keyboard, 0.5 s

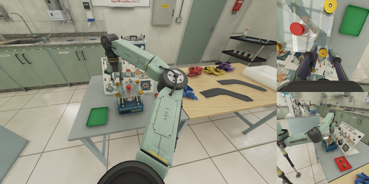R -142 353 517, 0 100 0, -95 0 -31, 35. Base. Camera 1311, 0 65 76, 100 0 0

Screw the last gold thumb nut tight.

> q64
